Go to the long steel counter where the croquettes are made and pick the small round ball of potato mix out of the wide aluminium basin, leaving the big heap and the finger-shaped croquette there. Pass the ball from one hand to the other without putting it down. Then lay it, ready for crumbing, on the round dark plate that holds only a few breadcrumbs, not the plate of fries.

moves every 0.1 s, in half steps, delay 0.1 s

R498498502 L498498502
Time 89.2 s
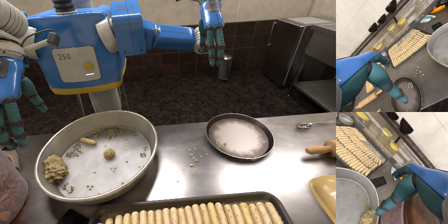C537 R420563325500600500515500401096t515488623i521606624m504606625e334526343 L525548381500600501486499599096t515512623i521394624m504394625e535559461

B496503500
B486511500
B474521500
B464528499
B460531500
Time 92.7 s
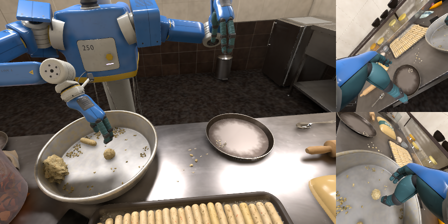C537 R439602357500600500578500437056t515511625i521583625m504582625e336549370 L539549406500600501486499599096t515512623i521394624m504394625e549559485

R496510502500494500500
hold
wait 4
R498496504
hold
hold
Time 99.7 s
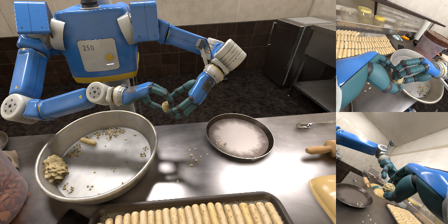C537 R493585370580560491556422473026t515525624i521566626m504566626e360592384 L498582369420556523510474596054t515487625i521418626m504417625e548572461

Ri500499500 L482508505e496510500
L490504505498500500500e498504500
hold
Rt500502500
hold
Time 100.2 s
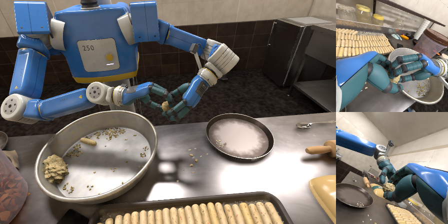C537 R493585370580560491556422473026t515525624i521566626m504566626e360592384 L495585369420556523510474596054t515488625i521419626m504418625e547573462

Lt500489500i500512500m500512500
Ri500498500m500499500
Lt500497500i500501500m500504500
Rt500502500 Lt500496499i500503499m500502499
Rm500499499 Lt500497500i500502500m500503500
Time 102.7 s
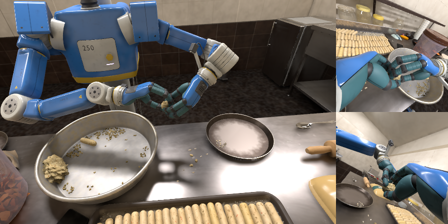C537 R493585370580560491556422473022t515527625i521564625m504565625e360592384 L494585370420556523510474596027t515475625i521433625m504432626e547573462

Rt500493499i500509500m500508500
Rt500490500i500513500m500512500
Rt500491500m500510500
hold
hold
hold
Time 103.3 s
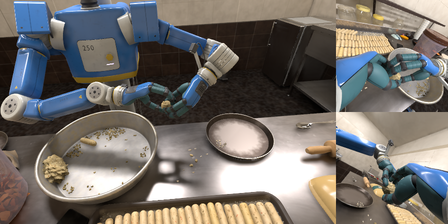C537 R493585370580560491556422473045t515517624i521577625m504577625e360592384 L494585370420556523510474596027t515474625i521433625m504432626e547573462

R496496502t500495500i500505500m500505500
R490492503t500488500i500512500m500512500 L502500502
R484488503 L510504501
R470478506 L526512502
R459468509 L544518503500500498500
R445462514 L566520503495500484500
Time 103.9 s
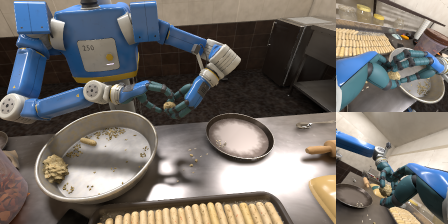C537 R490583371580560491556422473068t515506624i521589625m504589625e357591383 L497586370420556523510474596027t515474625i521433625m504432626e547573463

R439458518e445474488 L579518506490502473500
R435458523e443472492 L583516510489502465500
R436458525 L583514510489502463500
R442464526 L583514510487502461500
R450472526 L583516512487502461500
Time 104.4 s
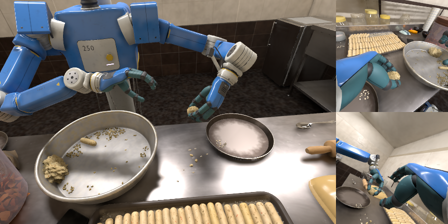C537 R476573375580560491556422473069t515505624i521589625m504589625e344586382 L517592371435573519506479598027t515474625i521433625m504432626e549569467

R463480519 L583518514487502461500
R477488514 L581520514487502461500
R488492507 L577526514487502463500
L575532513487502463500
L571540513487502461500
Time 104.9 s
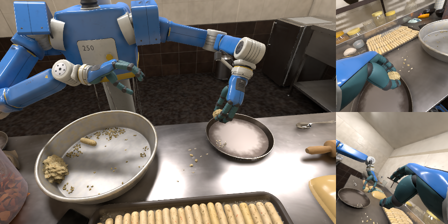C537 R468569379580560491556422473069t515505624i521589625m504589625e336584383 L539599374463592511502489599027t515474625i521433625m504432626e550564474

L565548513487502461500
L555560514489500463500e494508527
L545568513490500467500e492516523
L531564508492502478500e491522513
L516556505
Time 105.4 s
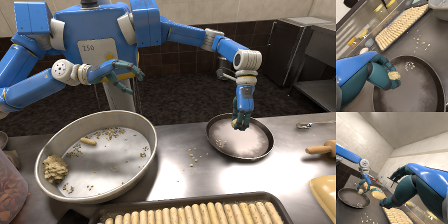C537 R468569379580560491556422473069t515505624i521589625m504589625e336583383 L557613376494600502501499600027t515474625i521433625m504432626e548566481

L506540502
L500526502
L498514502
L498508502
hold
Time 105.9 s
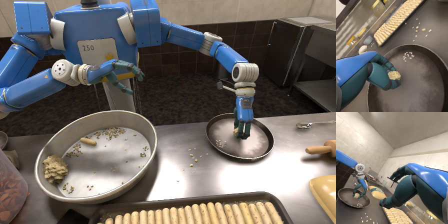C537 R468569379580560491556422473069t515505624i521589625m504589625e336583383 L560624376498600500502500600027t515474625i521433625m504432626e547571481

R498498502
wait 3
Lt500502500i500498500m500498500
Lt500507500i500493500m500493500
Lt500510500i500489500m500490500
hold
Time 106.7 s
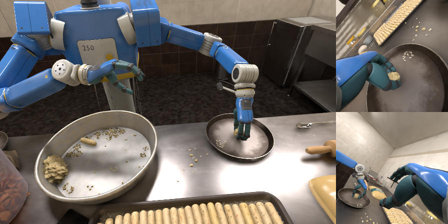C537 R468569379580560491556422473069t515505624i521589625m504589625e336583383 L560624376498600500502500600035t515478625i521429625m504428626e547571481

hold
hold
hold
Lt500505500i500496500m500496500
L498492502t500516500i500484500m500484500
L498486502
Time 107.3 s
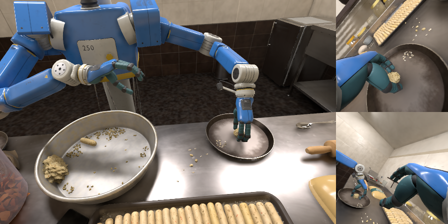C537 R468569379580560491556422473069t515505624i521589625m504589625e336583383 L560624376498600500502500600052t515487625i521419625m504419626e547571481

L498474502m500489499
L498462502
L498442502
L498428502
L498418502
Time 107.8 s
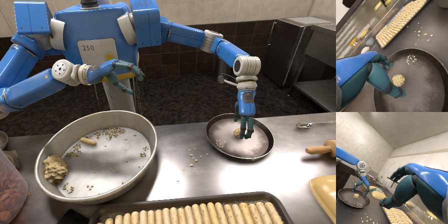C537 R468569379580560492556422473069t515505624i521589625m504589625e336583383 L560615376498600500502500600079t515500625i521406625m504405625e548567482

L498418502
L498422502
L498432502
L498452502
L498468502
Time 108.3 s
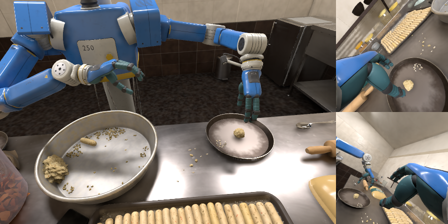C537 R468569379580560491556422473069t515505624i521589625m504589625e336584383 L560597376498600500502500600080t515501625i521406625m504405625e550559481

L498484502
L498492502
hold
hold
hold
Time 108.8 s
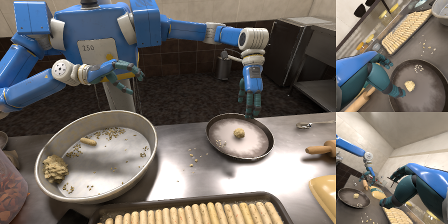C537 R468569379580560491556422473069t515505624i521589625m504589625e336583383 L560594376498600500502500600080t515501625i521406625m504405625e550558481

hold
hold
hold
hold
hold
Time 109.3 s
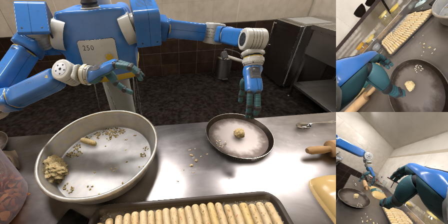C537 R468569379580560491556422473069t515505624i521589625m504589625e336583383 L560594376498600500502500600080t515501625i521406625m504405625e550558481

done
